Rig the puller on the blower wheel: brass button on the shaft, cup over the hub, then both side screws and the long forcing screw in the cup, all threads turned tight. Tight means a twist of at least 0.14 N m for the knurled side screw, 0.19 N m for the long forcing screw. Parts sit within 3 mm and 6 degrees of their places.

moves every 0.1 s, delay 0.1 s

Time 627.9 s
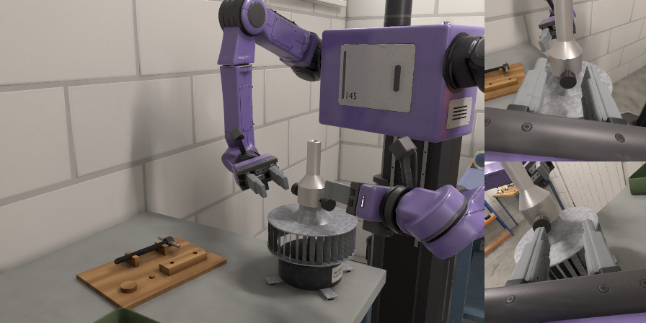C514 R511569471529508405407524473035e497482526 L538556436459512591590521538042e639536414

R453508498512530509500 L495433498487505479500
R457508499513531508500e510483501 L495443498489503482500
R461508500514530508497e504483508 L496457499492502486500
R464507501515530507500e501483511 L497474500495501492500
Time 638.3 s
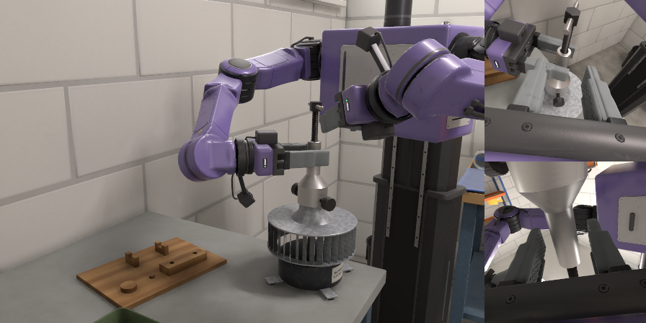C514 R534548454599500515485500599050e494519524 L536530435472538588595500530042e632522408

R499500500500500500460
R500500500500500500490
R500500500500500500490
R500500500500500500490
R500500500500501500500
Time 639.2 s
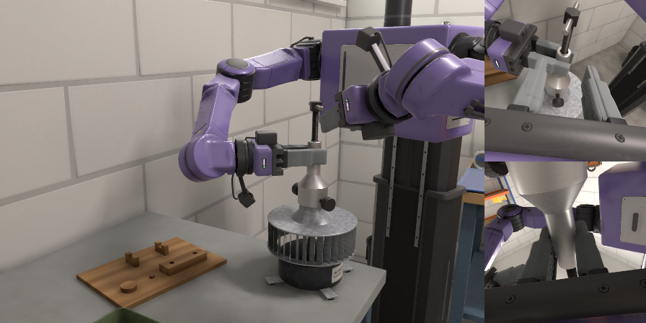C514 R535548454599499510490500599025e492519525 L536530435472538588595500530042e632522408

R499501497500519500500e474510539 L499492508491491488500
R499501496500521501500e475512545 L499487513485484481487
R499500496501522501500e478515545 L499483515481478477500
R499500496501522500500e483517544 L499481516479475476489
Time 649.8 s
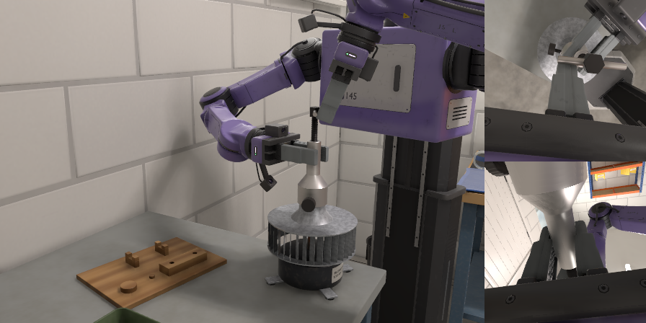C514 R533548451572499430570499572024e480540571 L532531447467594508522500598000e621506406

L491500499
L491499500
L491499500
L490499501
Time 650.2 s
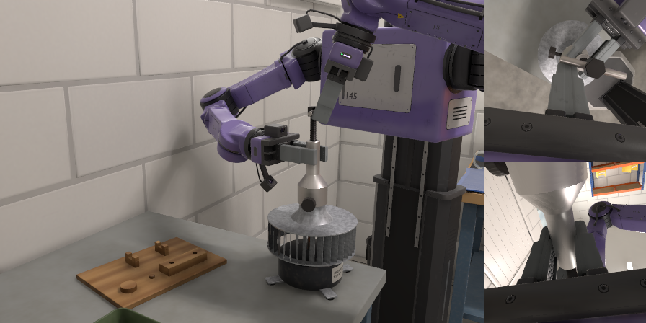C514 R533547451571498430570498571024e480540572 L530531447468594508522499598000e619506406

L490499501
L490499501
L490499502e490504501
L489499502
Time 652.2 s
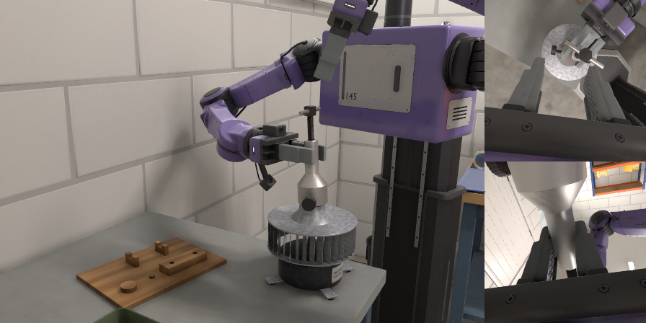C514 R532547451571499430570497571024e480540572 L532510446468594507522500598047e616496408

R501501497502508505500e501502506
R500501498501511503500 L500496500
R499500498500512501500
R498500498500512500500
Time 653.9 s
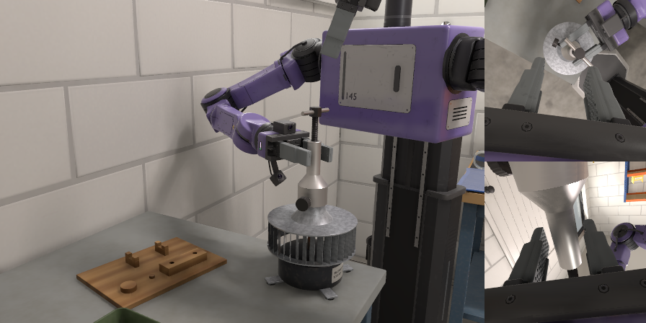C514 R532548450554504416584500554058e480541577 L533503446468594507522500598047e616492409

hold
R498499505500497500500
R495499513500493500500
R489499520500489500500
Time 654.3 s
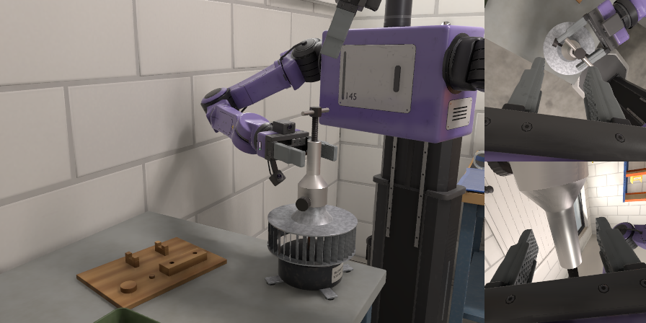C514 R532548451555504417583500556068e480541577 L534503446468594507522500598047e616492408

R482499523500485500500
R474499520500482500500
R466499514500480500500
R460498507500479500500
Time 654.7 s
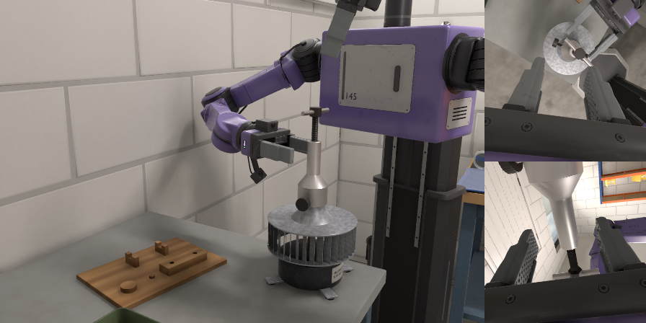C514 R526548458569504428572500569068e480540581 L533503446468594507522500598047e616492408

R456498503500478500500
R458498501500479500500
R462498501500482500500
R472498501500487500500
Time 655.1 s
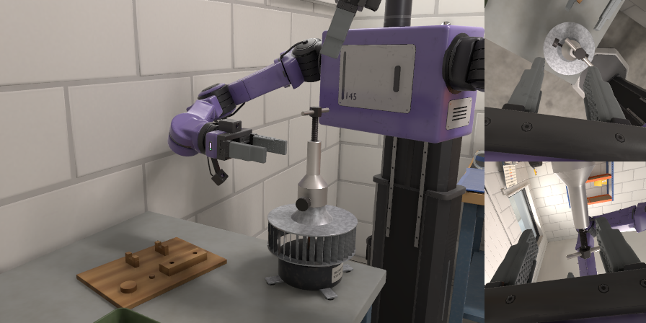C514 R511547459584504447553500585068e478537572 L533503446468594507521500598047e616492408

R484499501
R494499501500497500500
R499500500
hold
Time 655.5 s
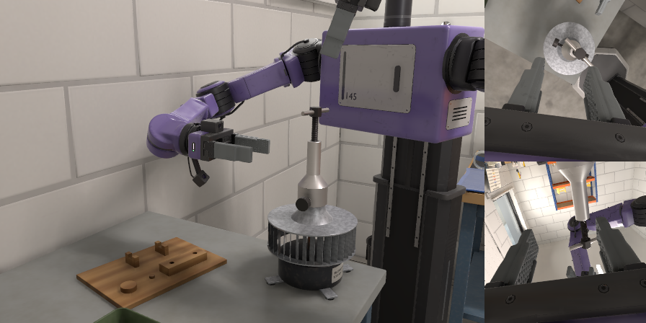C514 R506547459589504454546500589068e478534565 L533503446468594507522500598047e616492409

R500500500
hold
hold
hold
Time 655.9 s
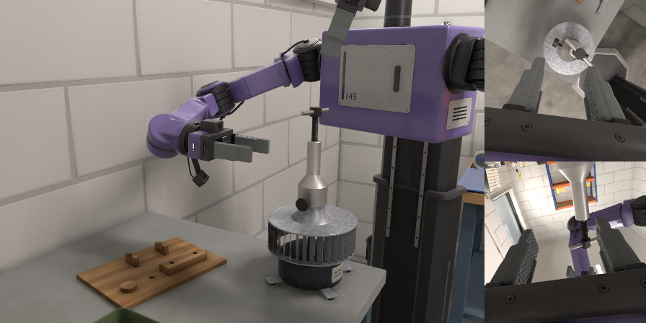C514 R505547459589504454546500589068e478534565 L533503446468594507522500598047e616492409

hold
hold
hold
hold
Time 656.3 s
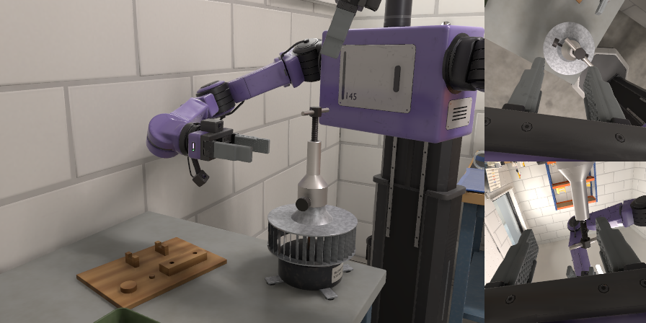C514 R505547459589504454546500589068e478534565 L533503446468594507522500598047e616492408

done
